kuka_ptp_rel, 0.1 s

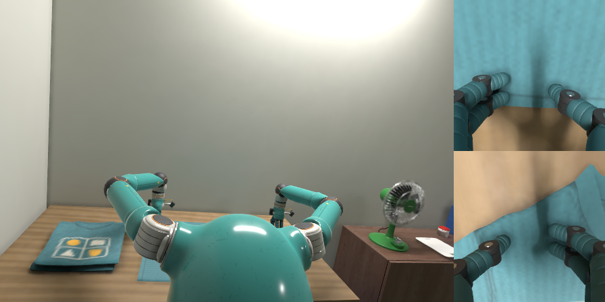R joints 107 75 -79 74 98 -84 -154, 605 -367 18, 0 1 -100, -100 5 0, 41, tips 0 -30 146, 12 29 146, -12 29 147. L joints 115 58 -86 69 -80 82 -147, 637 233 18, 0 0 -100, -100 5 0, 42, tips 0 30 145, 12 -30 146, -12 -30 146. Torso joints 356. Base. Camera -681 251 669, 96 -23 -18, -21 -97 14

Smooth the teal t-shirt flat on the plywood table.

R: PTP_REL {A1 -0.08, A2 0.27, A3 0.03, A4 0.44, A5 -0.01, A6 0.06, A7 0.17}
R: GRIP(31.7)
R: SET_thumb({thumb_x 0.0, thumb_y 1.5, thumb_z 0.0})
R: SET_index({index_x 0.0, index_y -1.3, index_z -0.1})
R: SET_middle({middle_x 0.0, middle_y -1.4, middle_z -0.1})
L: PTP_REL {A1 0.00, A2 0.39, A3 0.02, A4 0.74, A5 -0.03, A6 -0.04, A7 0.35}
L: GRIP(33.6)
L: SET_thumb({thumb_x 0.0, thumb_y -1.2, thumb_z 0.0})
L: SET_index({index_x 0.0, index_y 1.2, index_z -0.1})
